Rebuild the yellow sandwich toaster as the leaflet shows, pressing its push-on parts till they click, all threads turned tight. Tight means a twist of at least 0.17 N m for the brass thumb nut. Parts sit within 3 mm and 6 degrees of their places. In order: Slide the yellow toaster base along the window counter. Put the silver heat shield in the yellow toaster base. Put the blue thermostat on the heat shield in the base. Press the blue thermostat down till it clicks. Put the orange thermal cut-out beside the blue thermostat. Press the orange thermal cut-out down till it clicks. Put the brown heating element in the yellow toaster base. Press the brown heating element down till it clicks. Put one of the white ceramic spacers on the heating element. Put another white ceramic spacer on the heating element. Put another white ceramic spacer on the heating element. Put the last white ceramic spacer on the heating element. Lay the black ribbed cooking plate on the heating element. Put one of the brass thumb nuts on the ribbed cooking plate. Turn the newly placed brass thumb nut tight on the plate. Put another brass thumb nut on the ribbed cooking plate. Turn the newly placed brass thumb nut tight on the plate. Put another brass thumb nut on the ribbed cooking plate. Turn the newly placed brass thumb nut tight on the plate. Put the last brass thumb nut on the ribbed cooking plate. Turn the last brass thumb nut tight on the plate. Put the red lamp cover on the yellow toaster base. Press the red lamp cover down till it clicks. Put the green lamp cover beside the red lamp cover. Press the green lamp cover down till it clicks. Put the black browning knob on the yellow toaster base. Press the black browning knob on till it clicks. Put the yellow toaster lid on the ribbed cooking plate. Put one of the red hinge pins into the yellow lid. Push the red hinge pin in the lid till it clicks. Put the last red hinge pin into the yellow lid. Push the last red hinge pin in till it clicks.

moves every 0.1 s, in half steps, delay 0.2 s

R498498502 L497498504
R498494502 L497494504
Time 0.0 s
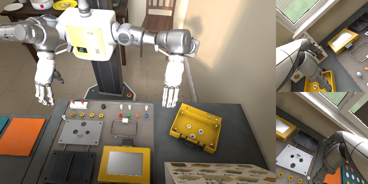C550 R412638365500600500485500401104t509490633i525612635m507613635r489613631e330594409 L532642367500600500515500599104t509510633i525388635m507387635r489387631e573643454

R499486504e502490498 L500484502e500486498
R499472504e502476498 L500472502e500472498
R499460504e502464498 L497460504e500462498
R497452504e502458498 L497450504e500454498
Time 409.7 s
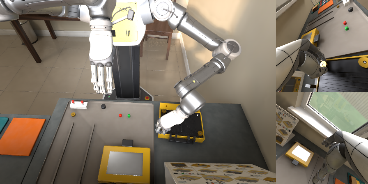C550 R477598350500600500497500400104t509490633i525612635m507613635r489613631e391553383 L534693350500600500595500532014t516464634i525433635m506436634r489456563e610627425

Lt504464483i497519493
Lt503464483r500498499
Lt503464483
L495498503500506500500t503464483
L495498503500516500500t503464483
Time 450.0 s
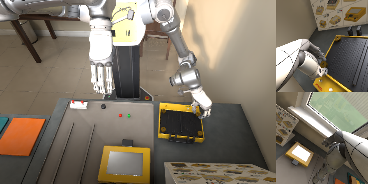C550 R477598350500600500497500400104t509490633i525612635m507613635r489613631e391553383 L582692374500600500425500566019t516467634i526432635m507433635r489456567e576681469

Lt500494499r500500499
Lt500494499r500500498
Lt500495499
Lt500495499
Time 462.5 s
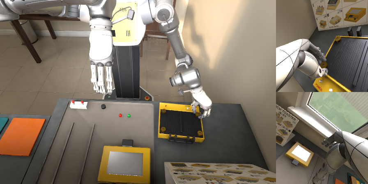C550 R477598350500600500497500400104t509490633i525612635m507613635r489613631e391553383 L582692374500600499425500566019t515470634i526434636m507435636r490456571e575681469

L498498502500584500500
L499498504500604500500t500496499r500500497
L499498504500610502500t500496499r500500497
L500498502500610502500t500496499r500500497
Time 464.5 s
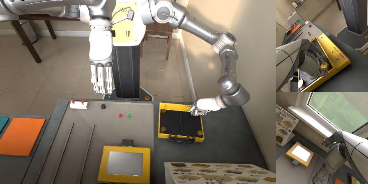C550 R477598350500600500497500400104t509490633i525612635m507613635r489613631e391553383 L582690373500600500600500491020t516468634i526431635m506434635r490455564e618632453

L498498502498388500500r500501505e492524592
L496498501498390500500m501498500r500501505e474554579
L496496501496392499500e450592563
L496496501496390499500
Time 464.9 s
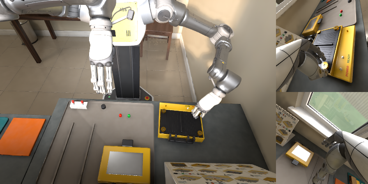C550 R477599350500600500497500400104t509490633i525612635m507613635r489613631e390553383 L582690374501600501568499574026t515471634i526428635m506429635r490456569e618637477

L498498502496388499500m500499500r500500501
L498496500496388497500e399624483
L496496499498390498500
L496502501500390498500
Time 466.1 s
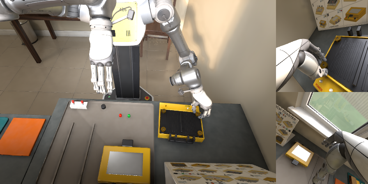C550 R477598350500600500497500400104t509490633i525612635m507613635r489613631e391553383 L582692374500600500425500566020t515470634i526434636m507434635r490456571e582677469

Lt501492499i499505499r500500497
L495498503500506500500t501493499
L498498502500544500500t500495499m500502499r500500497
L500498502500584500500t500497499r500500497e581440563
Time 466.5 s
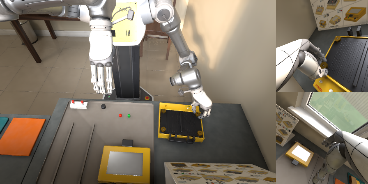C550 R477598350500600500497500400104t509490633i525612635m507613635r489613631e391553383 L582692374500600500425500566018t515469634i526435636m507435635r490456571e582677469

L500498502498604500500t500496499
L497498504498610502500t500495499r500499498
L497498504500610502500t500494499r500499498
L497498504500610502500t500495499
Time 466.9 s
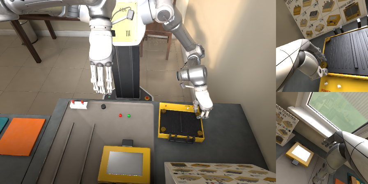C550 R477598350500600500497500400104t509490633i525612635m507613635r489613631e391553383 L582692373501600500467500594018t515469634i526435636m507435635r490456566e596667479

L499500504500610502500t500495499e590356469
L499500504500608502500e566374437
L502500502502608502500e540414421
L502500502502608502500
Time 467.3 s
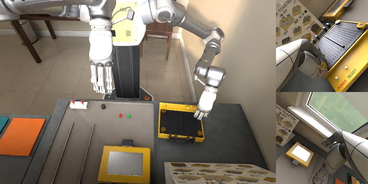C550 R477598350500600500497500400104t509490633i525612635m507613635r489613631e391553383 L582692373501600500555500584018t515469634i526435636m507435635r490455564e620632476

L499498504500610502500
L499498504500610502500
L499498504502612500500
L500498502502604500500t500497499i499504499m500501500r500500499
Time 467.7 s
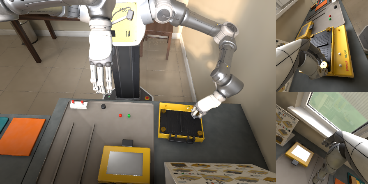C550 R477598350500600500497500400104t509490633i525612635m507613635r489613631e391553383 L581692373500600499596500529017t515468634i526434636m507435635r490455564e621627462

L500494502502566500500t500499500i500501500m500501500r500500499
L499492504502518498500t500501500i500499500m500499500r500500501
L501488504502456498500r500500501
L501484504500406498500t500501500i500499500
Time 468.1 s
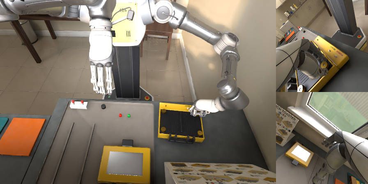C550 R477599349500600500497500400104t509490633i525612635m507613635r489613631e391553383 L581692373499600500592501461019t515469634i526433637m507435635r490455564e618629445

L501486504500384498500t500501500i500499500m500500499
L500492502498380500500t499503500i500497500m500498499
L500496500498384500500i499496500m500496500e510486595
L496498501498386502500e486544593
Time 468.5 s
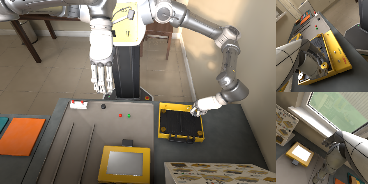C550 R477598350500600500497500400104t509490633i525612635m507613635r489613631e391553383 L582690374501600501599499515021t515470634i526432637m507433635r490455565e622625458

L494500501496384501500t500499500e456606588
L496502501494388499500i500498499m500498500r500501503
L498500500494424499500i500499499r500501505
L498498500496468499500i500500499r500501505
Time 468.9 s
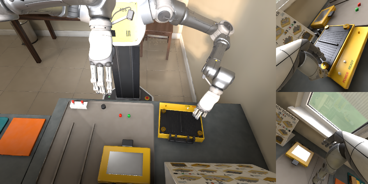C550 R477598350500600500497500400104t509490633i525612635m507613635r489613631e390553383 L582691374500600502554498584027t515472634i525428637m507430635r490455565e619633478

hold
Lr500500502
Lt500501500i500499500m500499500
L495498503498492500500
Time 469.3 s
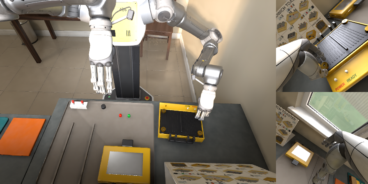C550 R477598350500600500497500400104t509490633i525612635m507613635r489613631e391553383 L582691373500600500523500597027t515471634i525427635m507428635r490457570e613645482

L495500503500482500500
L496502501500486500500
L498502502t500498500i500501500m500501500
Lt501495500i500505500m500504500
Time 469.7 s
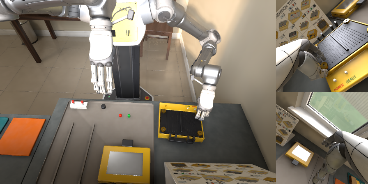C550 R477598350500600500497500400104t509490633i525612635m507613635r489613631e391553383 L581692374500600500515500599029t515472634i525427635m507427635r490457571e610649483

Lt501495500
L498498502t501495500i500505500m500505500
Lt500501500i500505500m500505500
Lt500501500i500505500m500505500
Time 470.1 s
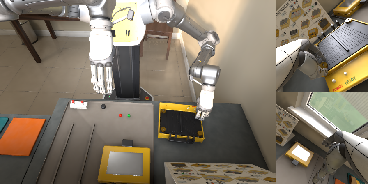C550 R477598350500600500497500400104t509490633i525612635m507613635r489613631e391553383 L582692374500600500514500599022t515468634i525430635m507430635r490457571e610649483

Li500503500m500499500
Lt502484496i499505498m500505497r500500499
Lt503470489i498511495m499512494r500500497
Lt504467487i498513494m499514493
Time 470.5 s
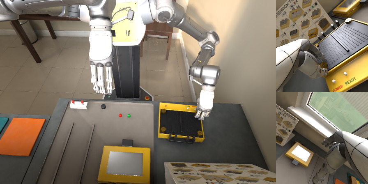C550 R477598350500600500497500400104t509490633i525612635m507613635r489613631e391553383 L581692373500600499514500599019t515469635i526434636m507433636r490457571e610649483

Lt503473490i498512496m499513495r500500497
L498496500500510500500t502474490r500500497
L498496500500522500500t502474490r500500497
L498498502500526500500t503471489i498513495r500500497
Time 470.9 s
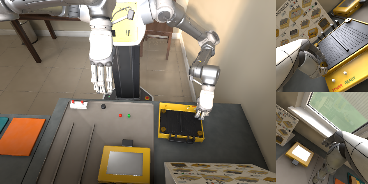C550 R477598350500600500497500400104t509490633i525612635m507613635r489613631e391553383 L581692374500600500514500599015t516465634i526435635m506434634r490456568e610649483

L498498502500528500500t503468486i498515494m500514493r500499497
L498498500500528500500t504465484i497517493m500516492r500499497
L498496500498528500500t504463483i497518493m500517492r500499497
L498496500498518500500t504463483
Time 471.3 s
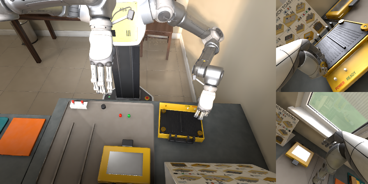C550 R477598350500600500497500400104t509490633i525612635m507613635r489613631e391553383 L581692374500600500531500595014t516465634i526435635m505434635r490456564e615642482

L498496500500508500500t504463483r499499498
L498496500t504463483i496517493
Lt504463483m501516492r499498499
Lt504463483r500499500
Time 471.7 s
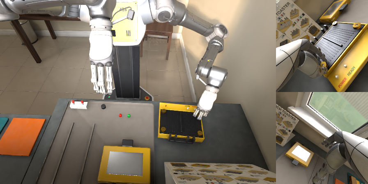C550 R477598350500600500497500400104t509490633i525612635m507613635r489613631e391553383 L582692374500600499544500590013t516465634i527436635m505435635r489455561e617637480

L498498500500514500500t503463483e505492491
L498498500500528500500t503463483m500516492
L498496500500534500500t503463483
L498496500500534502500t503463483
